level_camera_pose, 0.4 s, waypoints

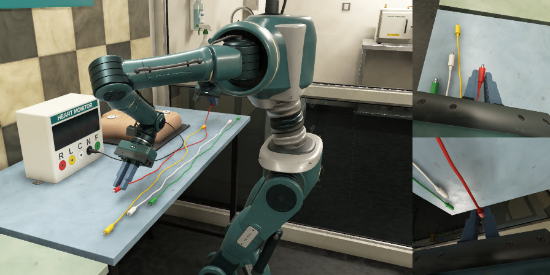R 36 452 1686, 23 78 59, -91 -4 40, 13. L -234 490 952, -37 70 -61, -85 0 52, 12. Base. Camera 538, 0 35 94, 100 -1 0
R509613671523578559409496540013 L441622488463570439415500552012 B500500500

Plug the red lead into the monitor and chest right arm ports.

R491595661506595531418487556000 L436612493442571460443500582000 B499500500
